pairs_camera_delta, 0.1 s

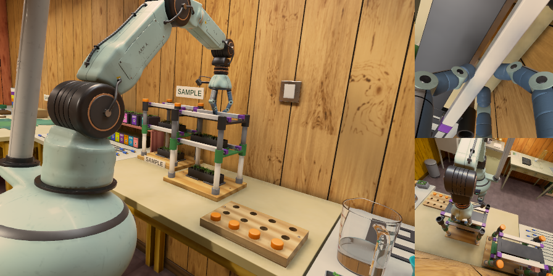R 46 -112 1072, -6 98 18, 61 -10 79, 25, tips 0 -20 147, 18 11 146, -18 11 147. Base. Camera 401, 8 -98 -19

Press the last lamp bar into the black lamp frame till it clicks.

position x=+0 y=+5 z=+0 grip=-15 thumb thumb_x=+0 thumb_y=+8 thumb_z=-4 index index_x=-6 index_y=-6 index_z=-3 middle middle_x=+8 middle_y=-6 middle_z=-4 | base forward=+0 left=+0 turn_left=+0.0
